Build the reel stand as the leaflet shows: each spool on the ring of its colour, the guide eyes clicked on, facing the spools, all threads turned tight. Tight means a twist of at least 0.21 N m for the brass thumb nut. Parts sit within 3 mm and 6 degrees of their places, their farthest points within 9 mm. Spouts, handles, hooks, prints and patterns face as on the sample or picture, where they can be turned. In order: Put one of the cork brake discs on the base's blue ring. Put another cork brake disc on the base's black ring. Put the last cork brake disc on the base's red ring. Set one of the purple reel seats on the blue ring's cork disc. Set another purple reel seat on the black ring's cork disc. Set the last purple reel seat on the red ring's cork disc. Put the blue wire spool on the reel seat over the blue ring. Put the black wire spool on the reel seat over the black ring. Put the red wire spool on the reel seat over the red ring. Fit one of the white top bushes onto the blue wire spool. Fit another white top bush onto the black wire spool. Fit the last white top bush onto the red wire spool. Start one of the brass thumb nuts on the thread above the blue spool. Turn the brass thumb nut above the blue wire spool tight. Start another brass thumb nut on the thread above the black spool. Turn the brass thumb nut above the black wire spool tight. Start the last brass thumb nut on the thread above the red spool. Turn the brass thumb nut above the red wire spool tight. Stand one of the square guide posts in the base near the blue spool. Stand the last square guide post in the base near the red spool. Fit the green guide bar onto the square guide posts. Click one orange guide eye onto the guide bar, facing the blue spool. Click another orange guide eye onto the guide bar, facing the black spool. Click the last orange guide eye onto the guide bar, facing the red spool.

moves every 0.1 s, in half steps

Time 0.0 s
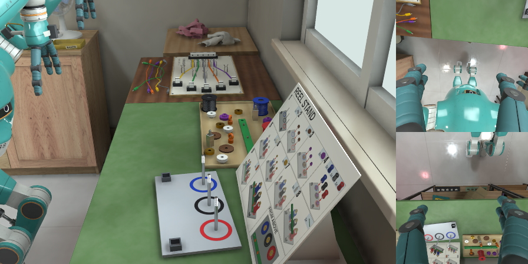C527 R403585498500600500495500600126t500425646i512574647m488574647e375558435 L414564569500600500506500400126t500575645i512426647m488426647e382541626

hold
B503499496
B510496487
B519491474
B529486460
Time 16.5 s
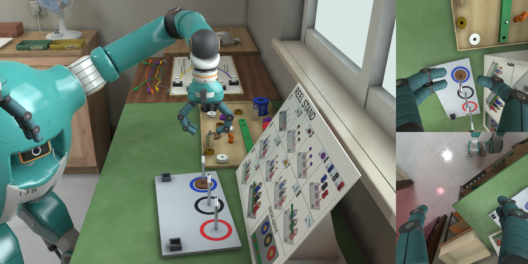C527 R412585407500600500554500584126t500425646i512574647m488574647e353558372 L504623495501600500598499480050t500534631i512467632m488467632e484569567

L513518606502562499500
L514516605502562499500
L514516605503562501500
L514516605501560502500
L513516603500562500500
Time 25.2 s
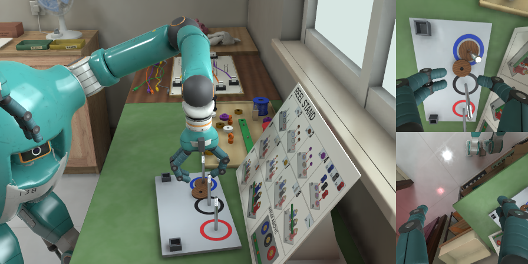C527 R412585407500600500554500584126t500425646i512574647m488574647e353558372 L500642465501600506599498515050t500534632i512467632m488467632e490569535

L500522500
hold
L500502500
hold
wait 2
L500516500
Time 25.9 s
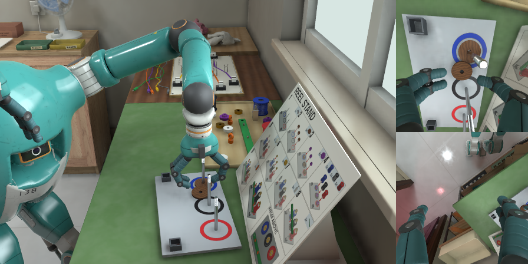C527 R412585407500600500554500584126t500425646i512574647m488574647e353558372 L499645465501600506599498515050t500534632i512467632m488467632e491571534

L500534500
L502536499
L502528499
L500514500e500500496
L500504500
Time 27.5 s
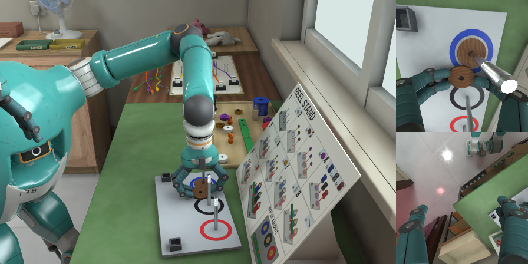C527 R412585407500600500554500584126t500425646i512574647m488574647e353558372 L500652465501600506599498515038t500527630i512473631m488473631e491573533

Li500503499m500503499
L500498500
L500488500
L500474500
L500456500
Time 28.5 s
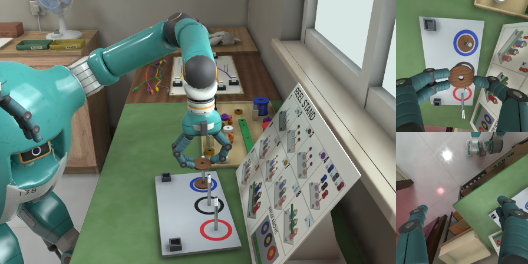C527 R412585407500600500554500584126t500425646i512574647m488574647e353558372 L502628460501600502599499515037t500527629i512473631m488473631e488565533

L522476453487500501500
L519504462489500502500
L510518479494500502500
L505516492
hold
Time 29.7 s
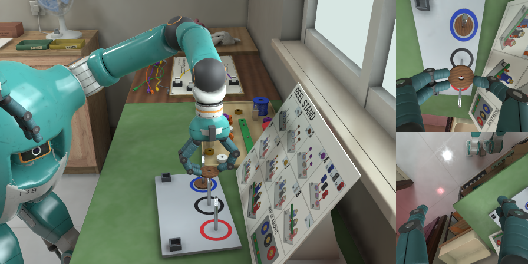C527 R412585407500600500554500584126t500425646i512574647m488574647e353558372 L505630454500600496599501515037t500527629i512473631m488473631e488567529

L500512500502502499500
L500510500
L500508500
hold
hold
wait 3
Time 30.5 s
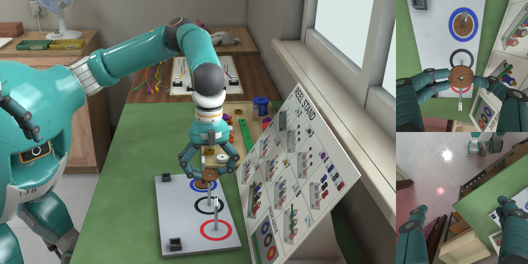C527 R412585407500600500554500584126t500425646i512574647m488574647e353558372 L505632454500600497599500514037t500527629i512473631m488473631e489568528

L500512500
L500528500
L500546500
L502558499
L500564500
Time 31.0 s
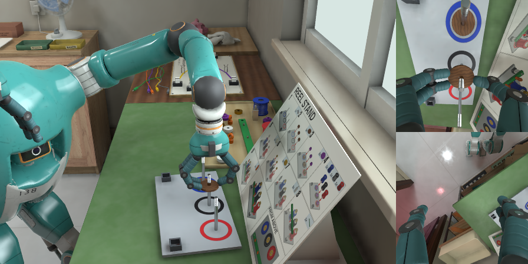C527 R412585407500600500554500584126t500425646i512574647m488574647e353558372 L505641454500600497599500514037t500527629i512473631m488473631e490571528

L500560500
L500544500
L500528500
L500514500
hold
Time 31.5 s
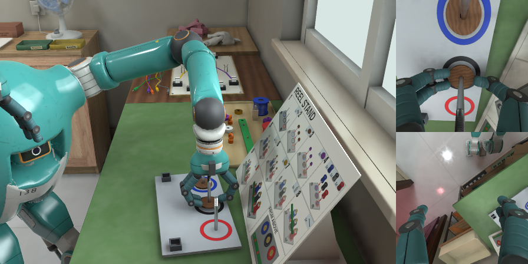C527 R412585407500600500554500584126t500425646i512574647m488574647e353558372 L505652454500600497599500514037t500527629i512473631m488473631e492576527

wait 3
L500498500t500498499i500501499m500501499
Lt500499500i500501500m500501500
L500496500t500502500i500498500m500498500
L500492500t500503500i500497500m500497500
L500480500t500505500i500495500m500495500
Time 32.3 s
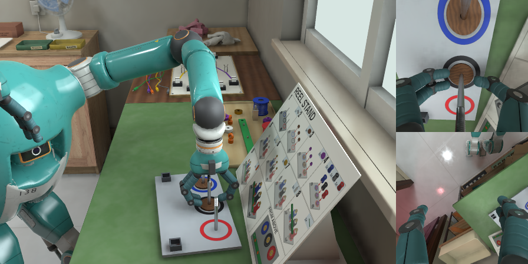C527 R412585407500600500554500584126t500425646i512574647m488574647e353558372 L505651454500600497599500514040t500528629i512471631m488472631e492576527

L500466500t500506502i500495502m500495502
L500444500e489470502
L500424500
L501406502
L503402508500498500500
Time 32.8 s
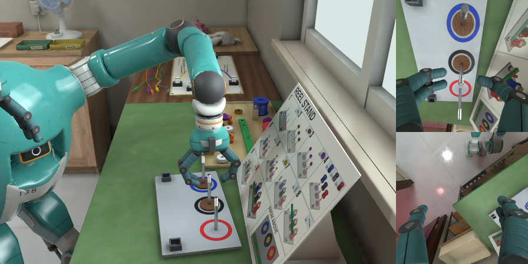C527 R412585407500600500554500584126t500425646i512574647m488574647e353558372 L505634454500600497599500514050t500534631i512467633m488467632e489568528

L514420526500490500500
L527446549500482500500
L537470566501472502500
L541484576501466502500
L545490583503462501500e496496562
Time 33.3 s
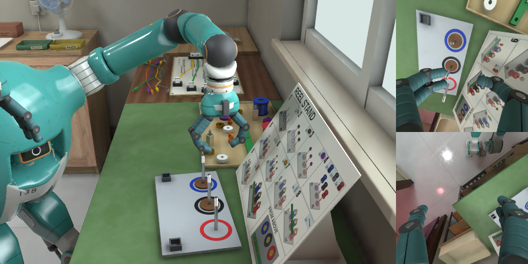C527 R412585407500600500554500584126t500425646i512574647m488574647e353558372 L513620467500600497594501533050t500534631i512467633m488467633e488564540

L548492588503462501500e495498560
L550494589503462501500e495504560
L551496591503462501500e494508558
L551494591503462501500e493508552
L548494588501462502500e492508548
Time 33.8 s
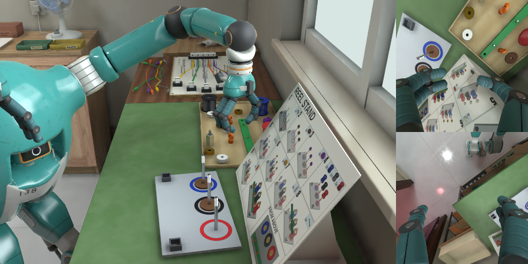C527 R412585407500600500554500584126t500425646i512574647m488574647e353558372 L526618492501600499576500565050t500534631i512467633m488467633e486565556

L546496580501462502500
L546500573503464501500
L547508563503466501500
L551514555503466501500
L564526549502472499500
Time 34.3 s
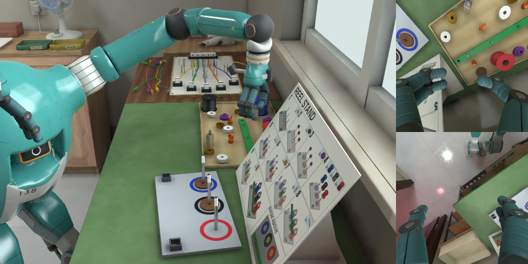C527 R412585407500600500554500584126t500425646i512574647m488574647e353558372 L538618510499600500553500585050t500534631i512467633m488467633e486568563

L577542546502476499500
L581556534500474500500
L577564520499472498500
L559566510501482497500
L538562507
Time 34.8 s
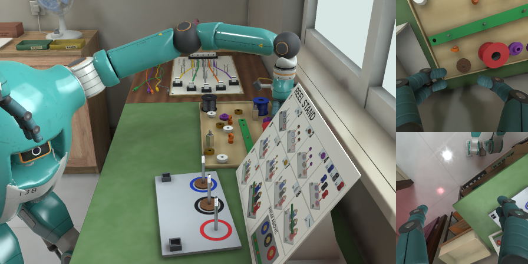C527 R412585407500600500554500584126t500425646i512574647m488574647e353558372 L559634520499600501529500596050t500534631i512467633m488467633e492577552

L518544503
L507528500
hold
L499504498
hold
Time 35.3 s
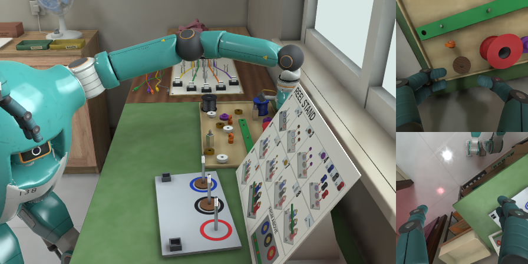C527 R412585407500600500554500584126t500425646i512574647m488574647e353558372 L561641520500600501529499596050t500534631i512467633m488467633e493581551

hold
hold
L498518501
L497538502
L498548501e502510503
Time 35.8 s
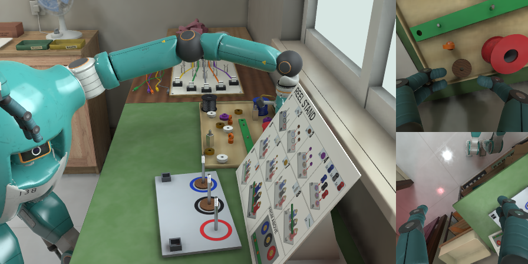C527 R412585407500600500554500584126t500425646i512574647m488574647e353558372 L561646520500600501529499596050t500534631i512467633m488467633e493582552

L498550501
L499542498
L500532500
L500516500
hold
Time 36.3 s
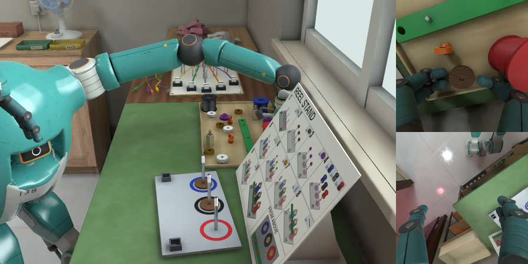C527 R412585407500600500554500584126t500425646i512574647m488574647e353558372 L560655520500600501529499596050t500534631i512467632m488467633e494585552

L500500500
hold
Lt500495498i500504498m500504498
L500502500i500505498m500505498
hold
Li500505499m500505499
Lt500495500i500505500m500505500
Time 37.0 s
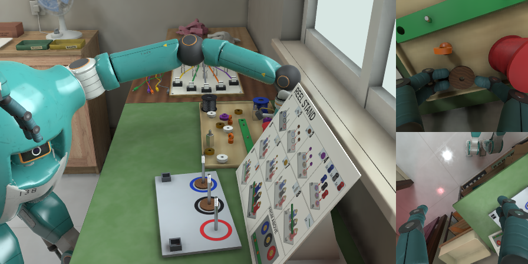C527 R412585407500600500554500584126t500425646i512574647m488574647e353558372 L560655520500600501529499596041t500530630i512472631m488472631e494585552

Lt500495500i500505500m500505500
Li500500499m500500499
Lt500496499i500501499m500502499
Lt500496498
Li500503499m500503499
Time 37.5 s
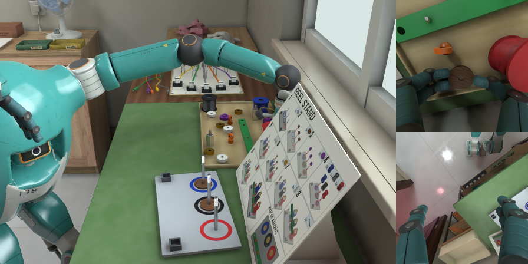C527 R412585407500600500554500584126t500425646i512574647m488574647e353558372 L560655520500600501529499596038t500527630i512473631m488473631e494585552

hold
L500500500
L500488500
L500472500
L500450500
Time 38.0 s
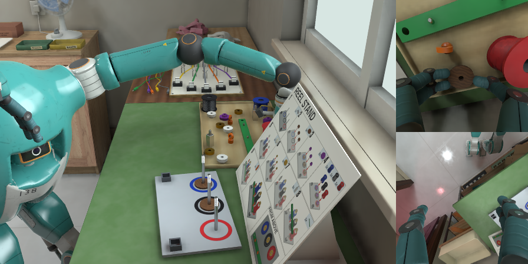C527 R412585407500600500554500584126t500425646i512574647m488574647e353558372 L560652520500600501529499596037t500527630i512473631m488473631e494584552

L498430501
L490414499
L476408496
L447426491500508500500
L419450488501518502500
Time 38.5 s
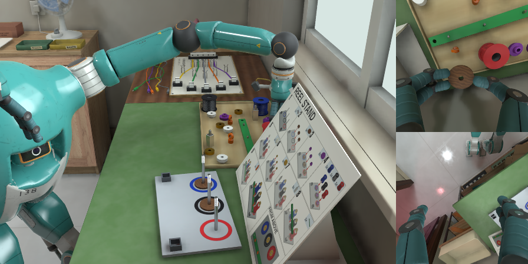C527 R412585407500600500554500584126t500425646i512574647m488574647e353558372 L554631519500600500531499595037t500527630i512472631m488473631e490574557

L402474484501522502500
L400490476498522501500e473482558
L409496458498522501500
L423498442501522502500
L442498430501526502500
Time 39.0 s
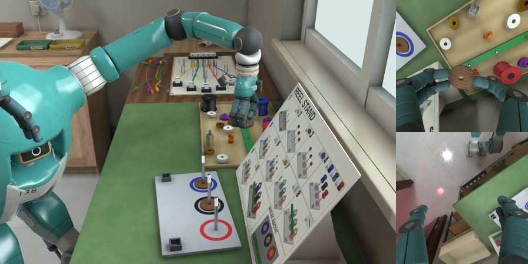C527 R412585407500600500554500584126t500425646i512574647m488574647e353558372 L530627510501600501550499587037t500527630i512472631m488473631e484570569

L456498424499532503500
L467498414499534503500
L474496403500534500500
L475496397500534500500e512484419
L475496397498532501500e509486416
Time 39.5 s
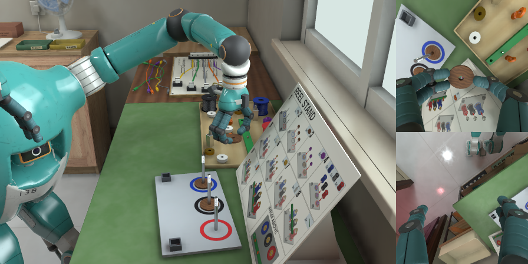C527 R412585407500600500554500584126t500425646i512574647m488574647e353558372 L521626488500600501572499569037t500527630i512472631m488473631e488566552

L478496398498532501500e506494413
L477498396500532500500e502498409
L475496397500532500500
L475496397500532500500
L476496399497532499500
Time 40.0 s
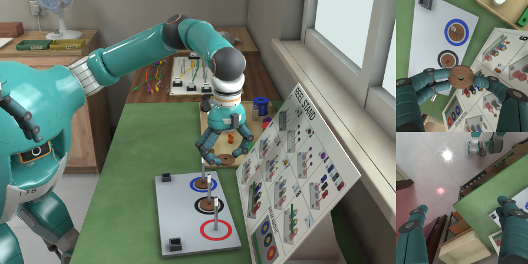C527 R412585407500600500554500584126t500425646i512574647m488574647e353558372 L514625457499600501591500541037t500527630i512473631m488473631e488566526

L477496401497532499500
L480498416500532500500
L483502432500530500500
L488512444499520498500
L491520452
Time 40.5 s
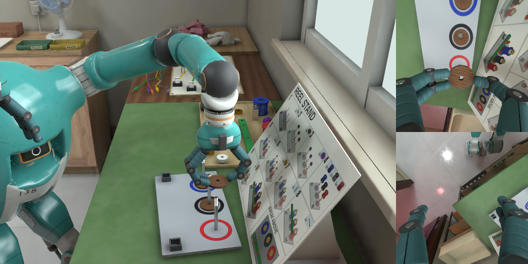C527 R412585407500600500554500584126t500425646i512574647m488574647e353558372 L509626435499600501599501515037t500527630i512473631m488473631e482571505

L493520471
L498516489
hold
hold
hold
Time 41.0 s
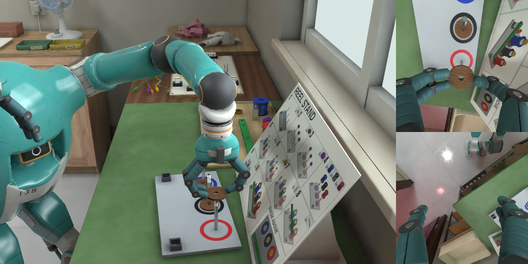C527 R412585407500600500554500584126t500425646i512574647m488574647e353558372 L508629432500600500599500515037t500527630i512473631m488473631e481573501

L500500500
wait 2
L500504500
L500508500
L500510500
L500510500
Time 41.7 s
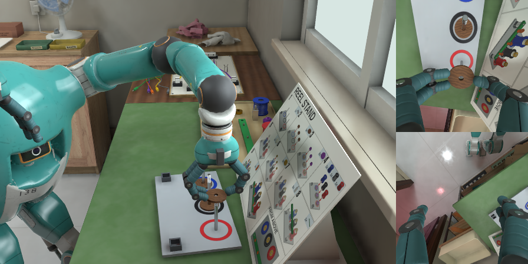C527 R412585407500600500554500584126t500425646i512574647m488574647e353558372 L508631432500600500599500515037t500527630i512473631m488473631e482573501

L500508500
L500508500
hold
hold
hold
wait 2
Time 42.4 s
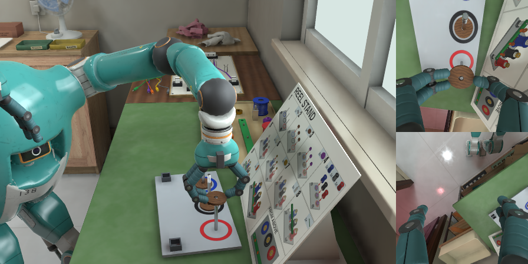C527 R412585407500600500554500584126t500425646i512574647m488574647e353558372 L508632432500600500599500515037t500527630i512473631m488473631e482574501

L500512500
L500528500
L501546502
L503558501
L501568502
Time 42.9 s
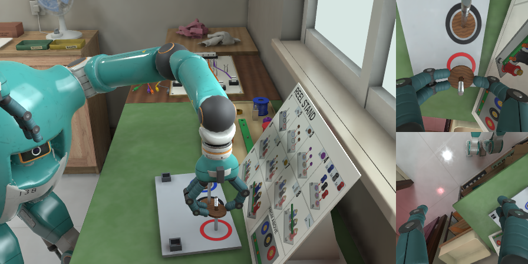C527 R412585407500600500554500584126t500425646i512574647m488574647e353558372 L508643432500600500599500515037t500527629i512473630m488473630e484578502

L500562500e507522496
L500546500
L500528500
L500512500
hold
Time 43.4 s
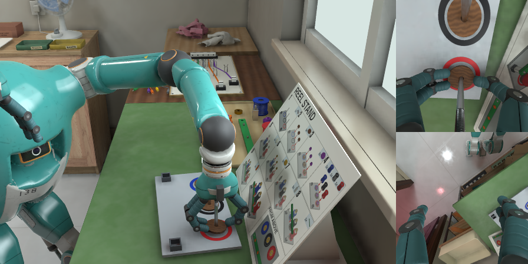C527 R412585407500600500554500584126t500425646i512574647m488574647e353558372 L508652432500600500599500515037t500527629i512473630m488473630e485582502

L500500500
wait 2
L500498500t500498500i500501500m500501500
Lt500500499i500501500m500501500
L500496500t500502500i500498500m500498500
L500492500t500503500i500497500m500497500
L500480500t500505501i500495501m500494501
L500466500t500505502i500495502m500495502
